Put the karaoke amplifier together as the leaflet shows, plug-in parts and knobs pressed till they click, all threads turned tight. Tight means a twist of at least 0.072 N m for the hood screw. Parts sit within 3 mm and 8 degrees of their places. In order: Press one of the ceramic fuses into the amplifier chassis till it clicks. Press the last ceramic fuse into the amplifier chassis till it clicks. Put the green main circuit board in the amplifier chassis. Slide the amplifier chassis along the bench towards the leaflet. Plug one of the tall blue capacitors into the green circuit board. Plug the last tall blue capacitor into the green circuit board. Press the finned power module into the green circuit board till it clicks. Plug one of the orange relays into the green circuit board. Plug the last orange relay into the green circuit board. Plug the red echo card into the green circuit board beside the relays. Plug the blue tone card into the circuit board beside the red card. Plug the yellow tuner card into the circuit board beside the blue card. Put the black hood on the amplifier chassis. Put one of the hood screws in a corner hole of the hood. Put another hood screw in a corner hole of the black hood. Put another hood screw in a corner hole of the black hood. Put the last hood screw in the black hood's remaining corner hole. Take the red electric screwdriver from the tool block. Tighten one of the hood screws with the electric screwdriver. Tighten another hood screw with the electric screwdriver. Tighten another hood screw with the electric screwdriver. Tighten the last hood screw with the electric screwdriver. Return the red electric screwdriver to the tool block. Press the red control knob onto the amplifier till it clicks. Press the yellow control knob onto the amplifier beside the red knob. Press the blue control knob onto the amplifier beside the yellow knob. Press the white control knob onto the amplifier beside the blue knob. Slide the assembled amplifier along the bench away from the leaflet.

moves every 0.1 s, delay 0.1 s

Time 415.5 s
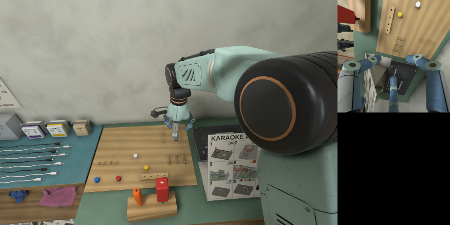C541 R507622361500600501519499598063t500460647i534520646m466520646e538527287

R486498479
R491498481500499501500
R492499473
R490500462499499500500
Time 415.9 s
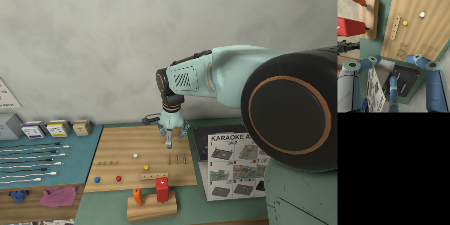C542 R503622351500600501518499598063t500460647i534520646m466520646e538523280

R487502449499498500500
R485504441500498500500
R486506440500498500500
R488508446499498500500
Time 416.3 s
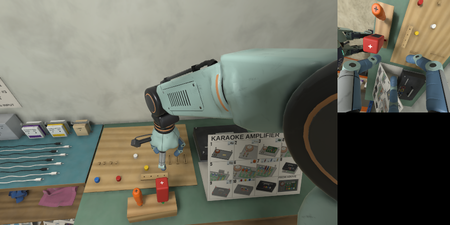C541 R497624325500600501514499599063t500460647i534520646m466520646e541516266

R491509462
R494509477499499500500
R497506489
hold
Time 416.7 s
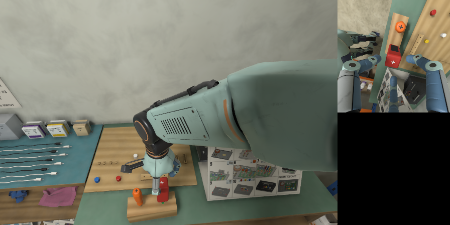C542 R495627315500600501513499599063t500460647i534520646m466520646e541514261

hold
hold
R500510502
R501521503
R501526502
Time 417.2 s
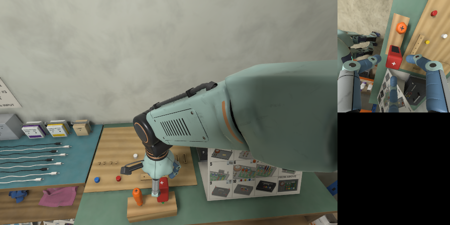C541 R495630316500600500513500599063t500460647i534520646m466520646e539516264

R501528501
R501534501
R501538500
R500533500
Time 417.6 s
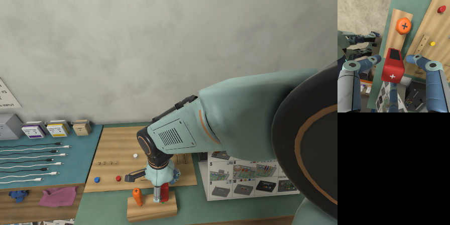C541 R495644316501600500513500599063t500460647i534520646m466520646e534520272

R500526500
R500520499
R500514499
R500507500
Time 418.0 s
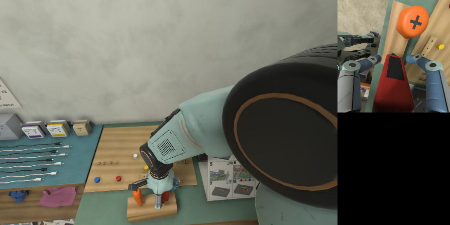C542 R495655316500600500513500599063t500460647i534520646m466520646e530524277

R500502500
hold
Rt500506500i495497500m505497500
Rt500512500i490494500m510494500
Rt500512500i490494500m510494500
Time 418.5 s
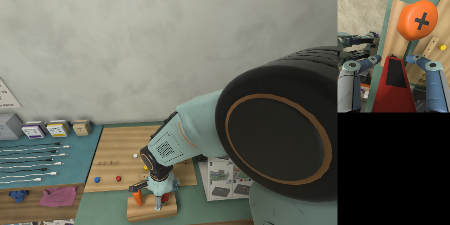C542 R495656316500600500513500599058t500463647i532519646m468518646e530524277

Rt500504499i495497499m505497499
Rt500516494i480488491m520489491
Rt500530485i464479476m536480477
Rt500537478i456475465m544476466
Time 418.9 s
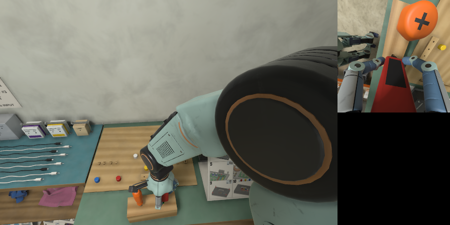C542 R495656316500600500513500599042t500472646i526515646m475514646e530524277

hold
Rt500535479
Rt500534480
Ri457474465
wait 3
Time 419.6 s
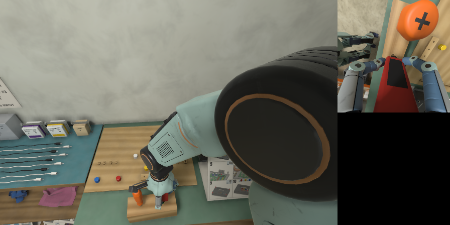C542 R495656316500600500513500599041t500473645i526515646m475514645e530524277

hold
R500498500
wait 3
R500487500
R500475500
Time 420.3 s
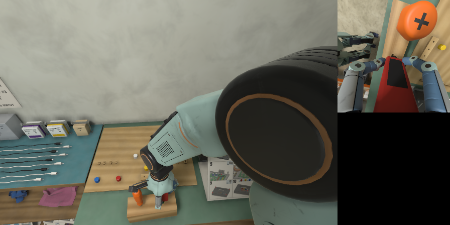C542 R495655316500600500513500599041t500473645i526515646m475514645e531523276

R501468500
R501466500
R500471500
R501477503500502500500
